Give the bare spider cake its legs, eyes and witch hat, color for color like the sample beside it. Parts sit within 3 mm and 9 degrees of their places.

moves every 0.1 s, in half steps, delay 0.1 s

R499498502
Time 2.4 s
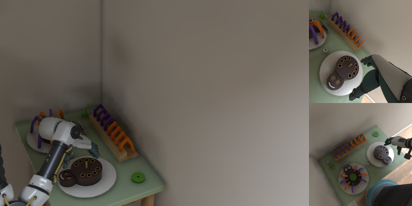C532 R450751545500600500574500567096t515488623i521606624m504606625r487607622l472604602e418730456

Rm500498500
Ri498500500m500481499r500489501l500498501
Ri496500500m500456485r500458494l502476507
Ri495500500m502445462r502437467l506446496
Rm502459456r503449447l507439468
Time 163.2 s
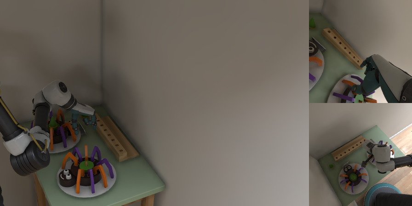C532 R449748593510598485582500557041t515508624i515585626m506544574r490541564l479539559e418717505

R476514638517468512500r500499501
R476520636515470512500
R476528636514470514500
R477532634514470516500
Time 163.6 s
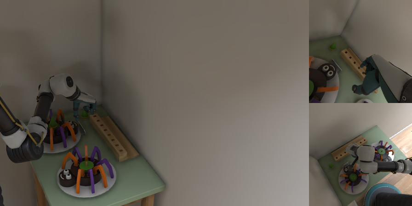C532 R444752624502600498566500575041t515508624i515585626m506544574r490540566l479539560e406725532

R480538631514470516500
R481542629514470516500
R480548620512472515500
R482548608510476514500
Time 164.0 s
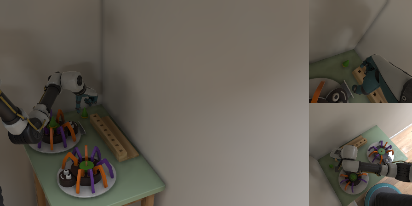C532 R440759648492600504551500586042t515508624i515585626m506544574r490540566l479539560e403723548

R485546582507482511500
R491540554506488506500
R495530526503494503500
R499518508
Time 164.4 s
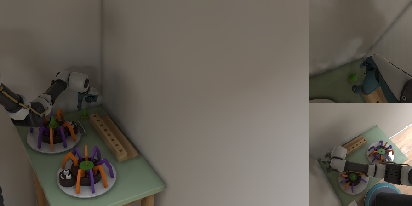C532 R437769664485599507540500592042t515508624i515585626m506544574r490540566l479539560e401716566

R498508499
hold
hold
hold
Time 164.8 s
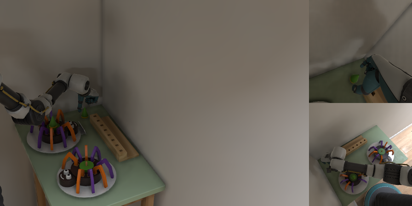C532 R437770664485599507540500591042t515508624i515585626m506544574r490540566l479539560e401716566

hold
hold
hold
R498494495
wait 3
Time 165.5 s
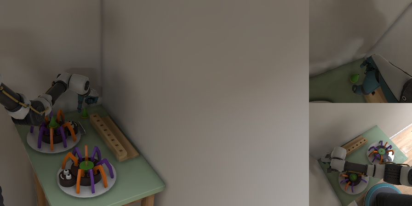C532 R437770664485599507540500591042t515508624i515585626m506544574r490540566l479539560e401716566

R500506500t500509500i500491500
R502516501t500501500i500499500m500500499
R500530500t500501500i500499500r500500499l500501499
R500538500t500503500i500495500m500499500r500500501l500501500
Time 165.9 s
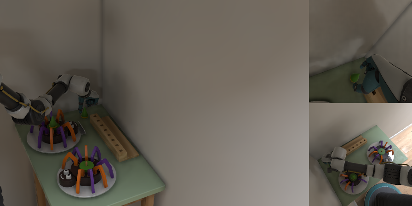C532 R438772664485599507540500591036t515512624i515582626m506544574r490540566l479539560e401716566

R498540499t500504500i500495500m500500501r500500501
R498534499i500495500
R498522499t500504500i500497500
R499514497t500501500m500500499r500500499
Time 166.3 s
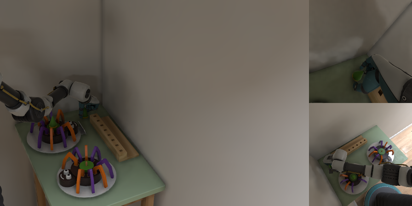C532 R438781664484599507540500591030t515515624i515577626m506544574r490540566l479540560e400714570

Ri500498500l500500499
R497500497t500501500i500498500l500499500
Rt500502500i500500499m500500501r500500501
Ri500501500m500500501r500500501
R498496499i500501500
hold
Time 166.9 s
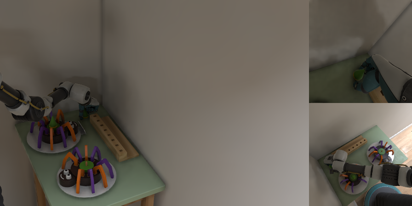C532 R438782664485599507540500591027t515518624i515576625m506544574r490540566l479539560e400714570

hold
Rt500510500i500495500
hold
R498498499t500505500i500495500
Rt500503500i500495500
Rt500499500i500494500
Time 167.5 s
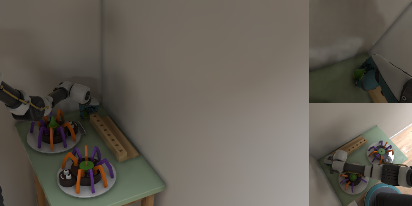C532 R438782664485599507540500591017t515525625i515571626m506544574r490540566l479539560e400713570

Rt500502499i500497499
Rt501507498i501494498m500500498r500500498l500501498
R497494497t501510498i501493498m500500497r500500497l501500497
R498476493500498500500m500500497l501501497
R500454487502492501500m500500497r500500497l501501497
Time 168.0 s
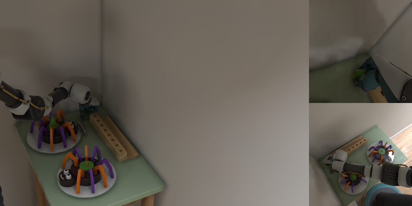C532 R438782664484599507540500591015t515526624i515569625m506544572r490540564l479539558e400714569

R506430466502478501500m500500497r500500497
R508414441500460500500m500500497r500500497l500500498
R516412410500442500500m500500497r500500497l500500498
R517418389499426502500
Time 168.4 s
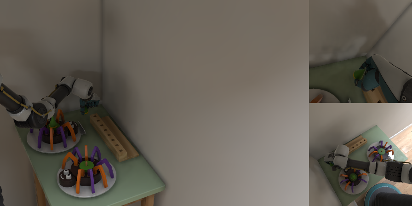C532 R439771658484599505528499596015t515527624i515569625m506544569r490540561l479540555e405717561

R516432374499416502500m500500497r500501497l500501498
R515440369499410502500
R517452366501408503500m500500497l500501498
R519458364501406503500m500501498r499501498
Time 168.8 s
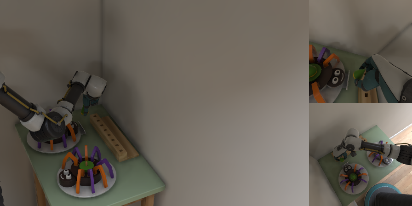C532 R443758635484599496475500597015t515527624i515569625m506544566r491541558l479541553e426712541

R518468362499406502500
R518474362499406502500
R519480360499406504500
R519486358499406504500m500500499r500502499
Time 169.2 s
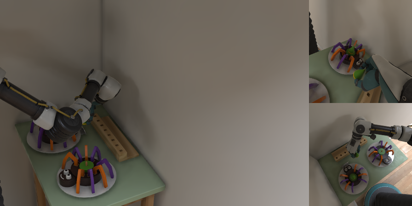C532 R447752608490599488422500563015t515527624i515569625m506545564r490542556l478541551e442698528

R519492358499406504500
R519500360497406501500
R519510366497410501500
R516520378497420501500
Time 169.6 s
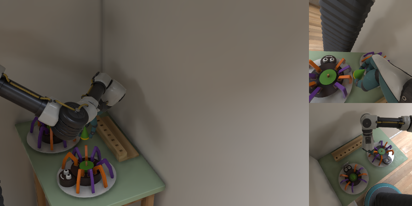C532 R451751580498599483400499504015t515527624i515569625m506545563r490543556l478541551e448688519

R512528407499440502500
R508532437499458502500
R503528467498478499500
R500518487498492499500
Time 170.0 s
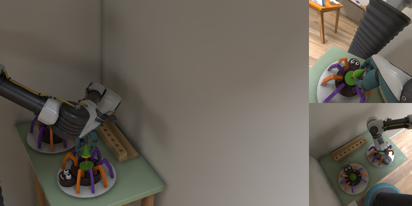C532 R454757561505599484408498461015t515527624i515569625m506545563r490543556l478541551e450683512

R499506497
R497500501
R497498501
hold
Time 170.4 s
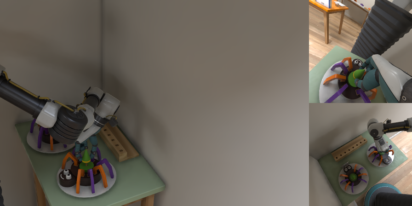C532 R455759559506598484409498458015t515527624i515569625m506545563r490543556l478541551e448686511

hold
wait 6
R499496502
hold
hold
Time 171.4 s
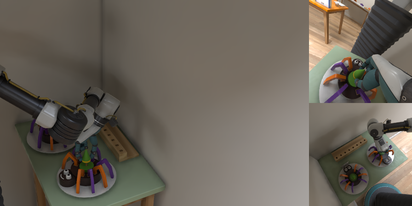C532 R455759559506598484409498458015t515527624i515569625m506545563r490543556l478541551e448686511

hold
R499500504503500499500
R499504508505498498500
R498510506505498498500
R497514503
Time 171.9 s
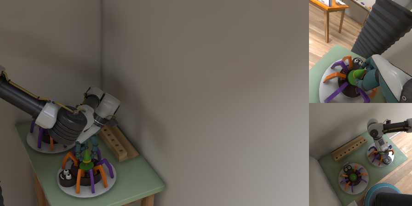C532 R455760560507599486410500457015t515527624i515569625m506545563r490543556l478541551e448687511

R498516499
R499518502
R499518502
R497516501
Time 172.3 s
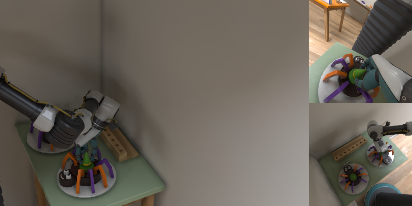C532 R455764560507599486410500457015t516528624i515570625m506545563r490543556l478541551e445691512

R497508501
hold
R499498502
hold
hold
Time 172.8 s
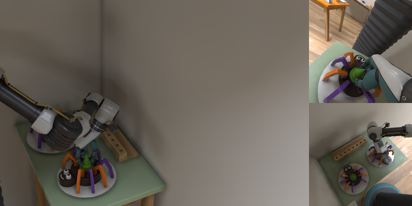C532 R455766560507599486410500457015t516528624i515570625m506545563r490543556l478541551e444694512

hold
Rt500503499i501496499
R499494502t500499500i500499500
Rt500498500i500502500
R497492501t500497500i500502500
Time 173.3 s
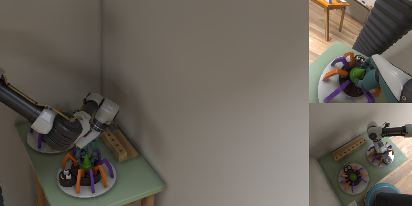C532 R455766560507599486410500457017t516526624i515572626m506545563r490543556l478541551e444694512

R497480501t500498500
R499460504501502498500
R507432515500510489500t500498500i500499500m500499504r500498504l500499502
R515414529499520480500m500498507l500498505
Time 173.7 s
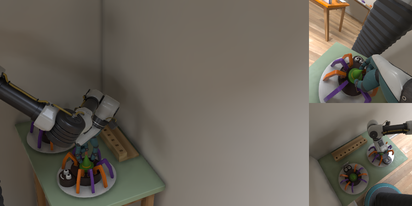C532 R455761561508599487409502458019t515525624i515573625m506545563r490543556l478541551e446690512

R524408551500536466500t500498500m500498507r500498507
R528410570503550456500m500500506r500500504
R526416580507560451500t500499500m500501505r500500504l501500502
R519422581511564453500r500500502
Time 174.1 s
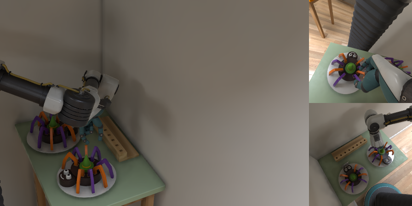C532 R461744572528594482405525483019t515523624i515572625m507543571r490541562l478539556e455671514

R510432578514564461500r500500502l501500502
R502442571518560468500r500500502l500500502
R497458556517550476500
R493474542512538483500r500499501l500500501
